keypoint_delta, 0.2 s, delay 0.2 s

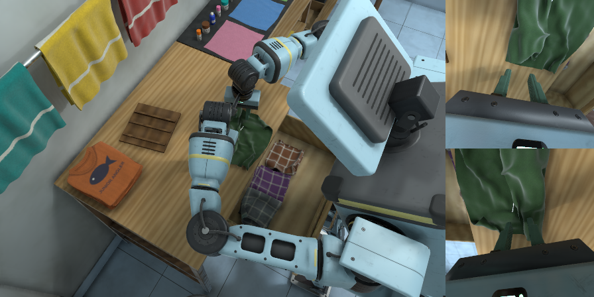R 49 964 659, 1 100 0, -98 1 19, 31. L -29 938 501, -1 100 0, 94 1 -35, 36. Base. Camera 1811, -1 88 48, 100 2 0

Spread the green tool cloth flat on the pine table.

R500522499499501499499501500 B500500500
